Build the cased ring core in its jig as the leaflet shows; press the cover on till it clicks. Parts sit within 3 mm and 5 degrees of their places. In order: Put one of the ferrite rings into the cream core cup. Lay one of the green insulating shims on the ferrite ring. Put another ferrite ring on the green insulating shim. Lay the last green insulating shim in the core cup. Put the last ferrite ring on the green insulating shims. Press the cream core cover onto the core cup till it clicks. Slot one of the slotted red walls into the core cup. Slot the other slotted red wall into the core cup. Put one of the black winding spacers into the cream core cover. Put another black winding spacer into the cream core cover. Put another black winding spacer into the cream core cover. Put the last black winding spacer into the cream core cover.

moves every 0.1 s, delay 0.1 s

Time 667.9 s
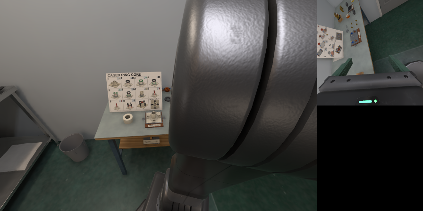C540 R577598354563573525493538408110e513511265

hold
R499500503501501501500
R497501506502503502500
R494503512505506504500
R492505519507509507500
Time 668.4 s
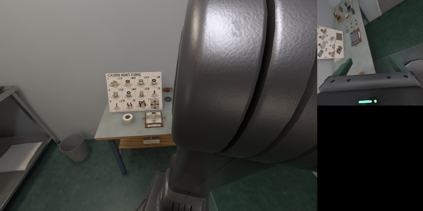C540 R576598356563574525489540409110e513510266

R490506523509511509500
R489506525509512510470
R488505525509513510500
R488505525509513509500
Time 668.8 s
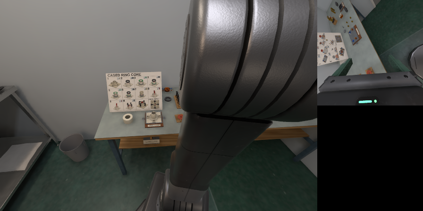C540 R571601366557579525469548418110e515510275

R489506525509513509500
R489506525509514510500
R489506524509514510500
R489505524508514509500
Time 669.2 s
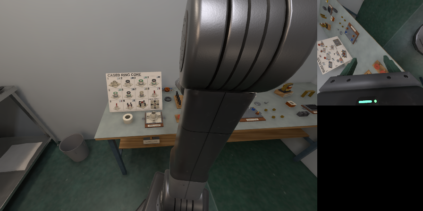C540 R566603377550583524446552434080e517510285

R489505523508514509500
R489505524508515509500
R489505523507515509500
R490505523507515509500
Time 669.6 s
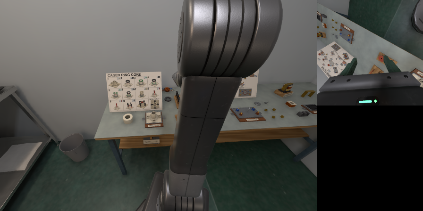C540 R562606387544586524427550454080e517510294

R490505523507515509500
R490505522507515509500
R489505522507515509500
R489505522507515509500
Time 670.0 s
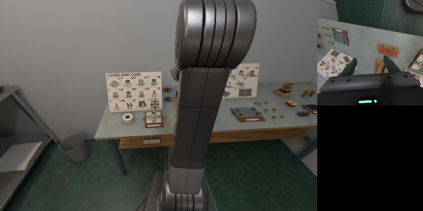C540 R557608397538590523412543478080e517512304

R489505522506515509500
R490505522506515509500
R490505522506515509500
R490505522506515509500
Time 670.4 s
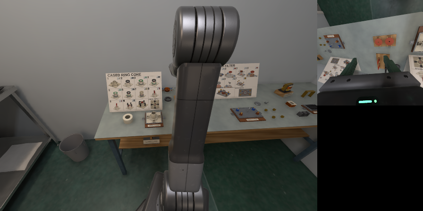C540 R553611407531592523405531502080e517514312

R490505522505516509500
R490504522505516509500
R490504522505515509500
R489505521505515509500
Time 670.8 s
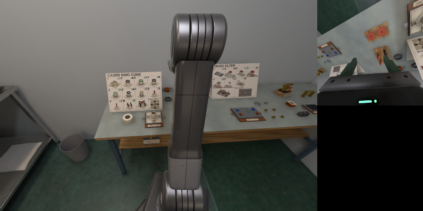C540 R548613417524594524405518527080e517517321

R489505521505516509500
R490504521505516509500
R490504522504515510500
R490504522504515510500
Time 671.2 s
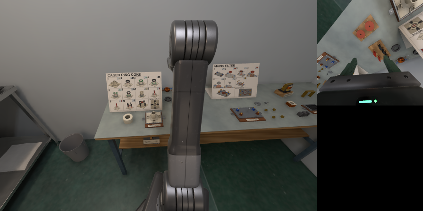C540 R544615427517595525413503549080e517521328

R490505521504516510500
R490505521504516510500
R490504522504515510500
R490504522503515510500
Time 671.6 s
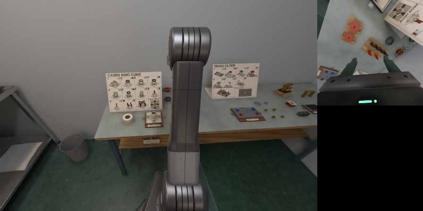C540 R539618436509596527428488568080e517525336

R489504522503516510500
R489504522503516510500
R490505521502515511500
R490505521502515511500
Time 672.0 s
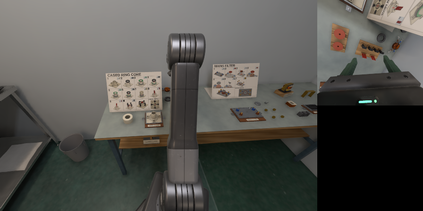C540 R535620446502596529449476582080e517530343

R490505522502515511500
R489505522501515511500
R490506522501515511500
R491508521501515511500
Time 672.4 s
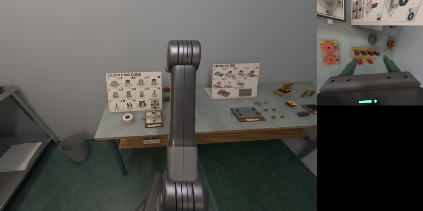C540 R530622456493595531473468591080e517536350

R491511519500515512500
R491514518499515512500
R492516517498515511500
R493517515497515511500
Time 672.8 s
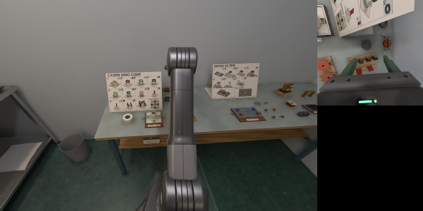C540 R526628465484593533500467594080e518543358

R494519512496514511500
R496520510496514511500
R497522508495515511500
R497522506495515511500
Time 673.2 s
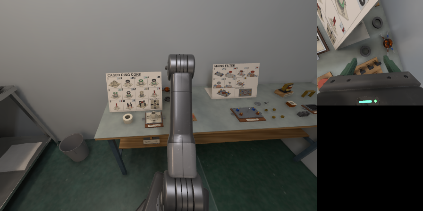C540 R524637471476592531526475593080e519551365

R498522505494514510500
R499522503494514510500
R499522502494513509500
R499519500494512509500
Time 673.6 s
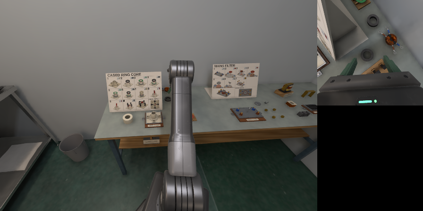C540 R523647473469591529548489587080e521559370

R500514500495509507500
R501509499497506504500
R500505499498504502500
hold
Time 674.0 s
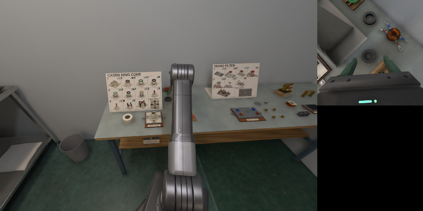C540 R522653473464590527559500581080e523564373

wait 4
R501498498
hold
R500498498
hold
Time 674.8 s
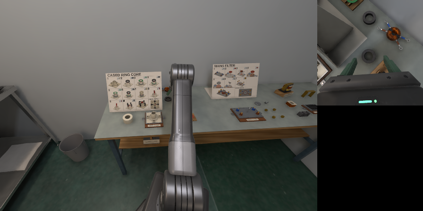C540 R523653473464590527560500580080e523564373

hold
R497505500
R493511500
R490519501
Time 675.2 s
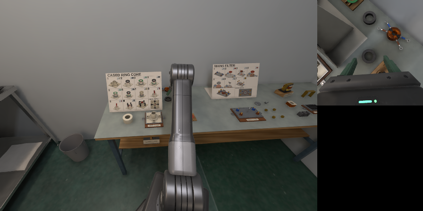C540 R522654473464590527560500580080e522564374

R491523501
R493526500
R496525500
R498521499
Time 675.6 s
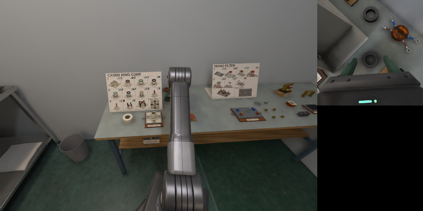C540 R518663474464590526560500580080e521569376

R499513499
R500507498
R500503499
hold
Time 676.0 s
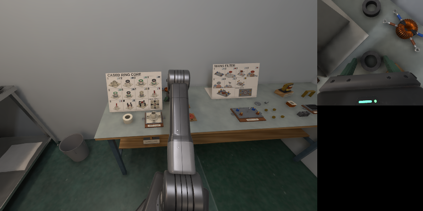C540 R518671474464590526560500580080e520572378

hold
R501498499501500500470
hold
hold
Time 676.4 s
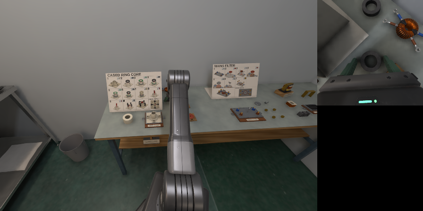C540 R518671474464589527560500580080e521573378

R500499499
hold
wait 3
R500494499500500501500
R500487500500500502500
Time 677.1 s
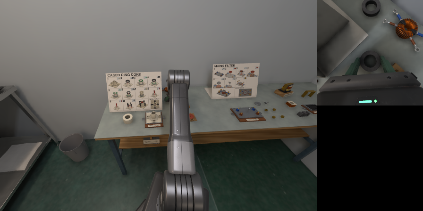C540 R518671474464589527560499580061e521572378

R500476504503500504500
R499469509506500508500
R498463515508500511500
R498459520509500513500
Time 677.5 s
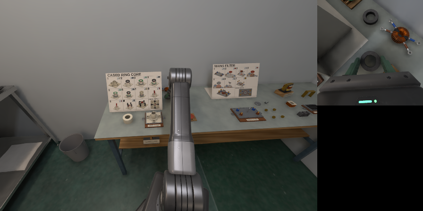C540 R517662476459586531560500580062e522569376

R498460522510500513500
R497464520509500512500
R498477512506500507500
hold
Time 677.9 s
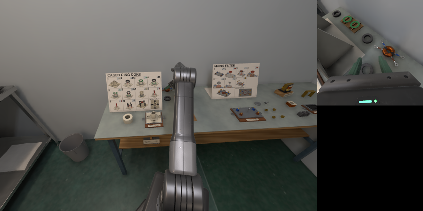C540 R516646485445572541560500580050e527569376

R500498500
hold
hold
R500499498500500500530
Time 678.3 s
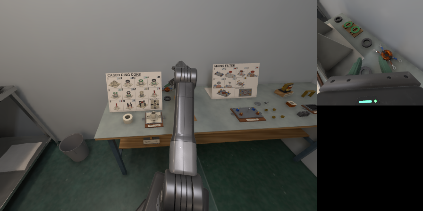C540 R516644486443570543560500580050e527569376

R500502495499500498500
R501506491498500496500
R501513485496500494500
R501518482494500493500
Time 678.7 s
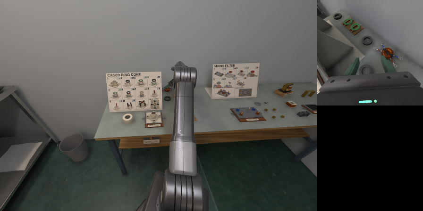C540 R516646484446573541560499580076e527568375

R501521483493500492500
R501523486494500491500
R500526489494500491500
R500528491493500491500
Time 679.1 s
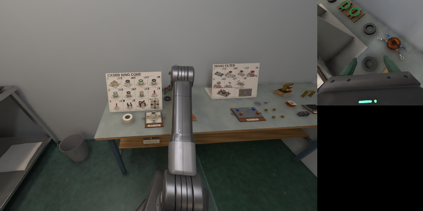C540 R516656478455583534560499580080e523567375

R501529494494500493500
R501527496496500495500
R500519498
R500511499
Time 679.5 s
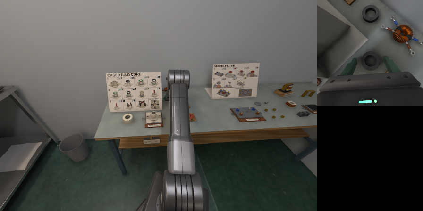C540 R517668476463589527560500580080e520572378

R500505499
R501503498
hold
R501500499
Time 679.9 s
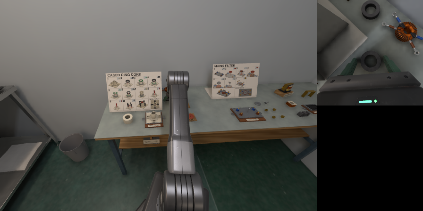C540 R517671476463589527560500580080e520574379

R500499499500500500470
R500499499
hold
hold
hold
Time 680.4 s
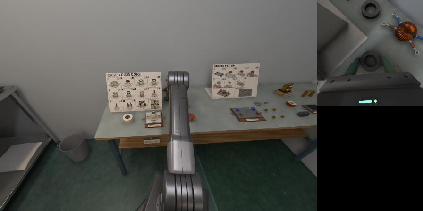C540 R517671476464589527560500580062e520574379

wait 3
R500492499
R501483498500501500500
R502470491501503500500
R504462481501504500500
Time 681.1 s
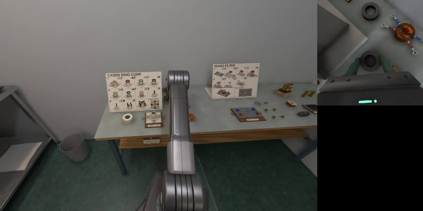C540 R517668475464589527560500580061e520573378

R506461470500505500500
R507467461499505500500
R506473455499505500500
R502477452499505500500
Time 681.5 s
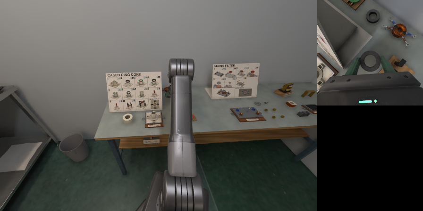C540 R519653464466589530566500575061e520554367

R493481452
R483485453500501499500
R473489457
R466493460499498500500
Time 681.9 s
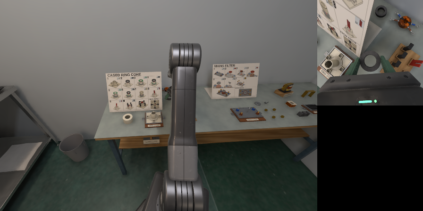C540 R516645444468589532569499572061e518537352

R463496461499497500500
R463498462500496500500
R463501462500496500500
R465507464500496501500
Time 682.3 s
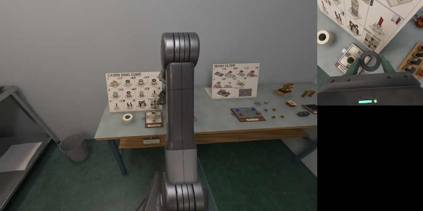C540 R501643428467589530567499574061e511528341

R472515471
R481521479
R490520488
R496515495
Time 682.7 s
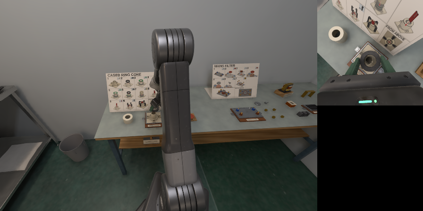C540 R489649416466589529564500577061e506526337

R500508498
hold
hold
hold
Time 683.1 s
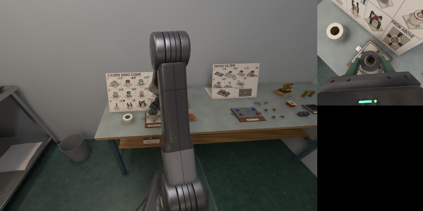C540 R487654415465589529564500577061e505528339

R501500500
R501503501
R501505500
R501506499
R501509499
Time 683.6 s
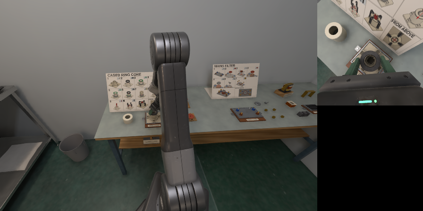C540 R488656415465589529564500577061e505529341

R500512499
R500513499
R500513498
R501513498
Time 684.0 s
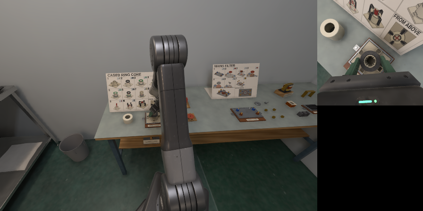C540 R488661415466589529564500577061e504531344

R501513499
R500508499
R500504499500500500510
hold
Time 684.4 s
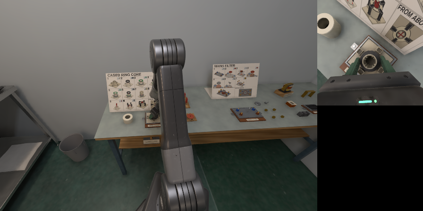C540 R488666415465589529564500577061e504534348

R501500499
hold
hold
hold
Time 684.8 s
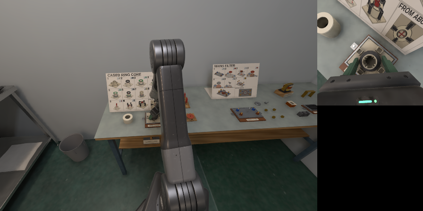C540 R488667415466589529564500577071e504535348

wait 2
R500492499
R500483499
R500471498
R501462499
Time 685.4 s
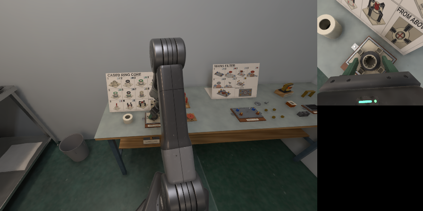C540 R488662415466589529564500577071e504531344

R501455499
R500451499
R500449499
R500450499
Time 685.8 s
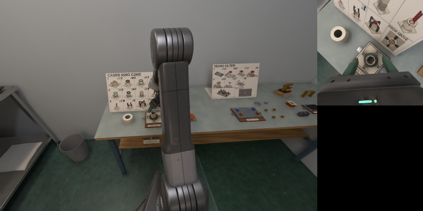C540 R488645415466589529564500577071e506524334

R500455499
R500462499
R501473500
R501483499
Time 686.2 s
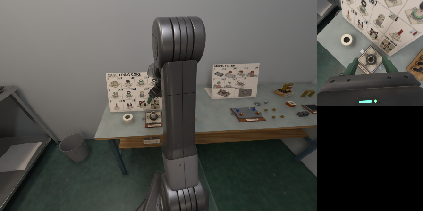C540 R488626415466589529564500577071e508519323

R500492499
R500496500
hold
hold
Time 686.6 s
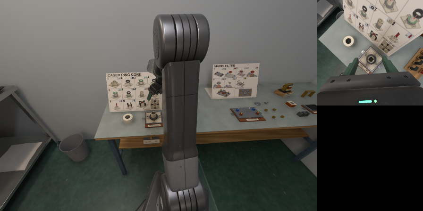C540 R488622415466589529564500577071e508517320

hold
R500495498e500496500
R500488498e500488500
R500480499e500481500
R501475499e500478499
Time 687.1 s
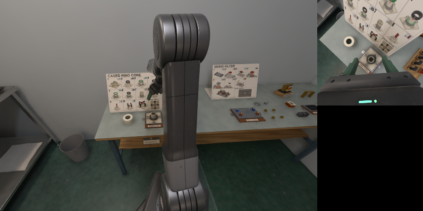C540 R488621415465589529564500577071e508517320

R501472499e501477497
R501474499e501478498
R500479499e500479500
R500481499e500480501
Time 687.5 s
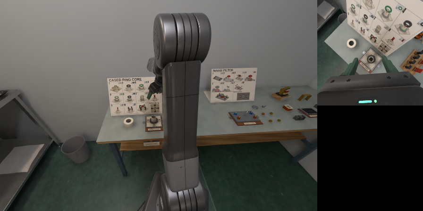C540 R488620415465589529564500577071e508517319

R500480499e500480500
R501479499e500480500
R501482499e500480502
R500489499e499484503
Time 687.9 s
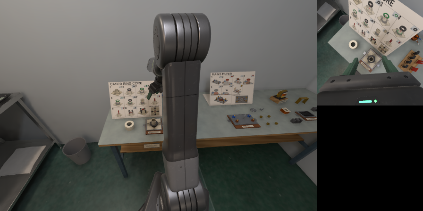C540 R488620415466589529564500577071e508517319

hold
hold
hold
hold
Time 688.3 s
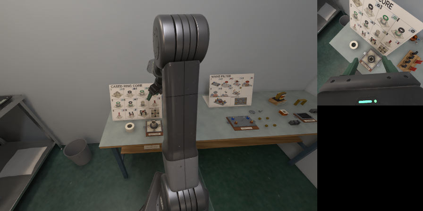C540 R488622415466589529564500577071e508518320

hold
B500501500
B499505499
B498511497
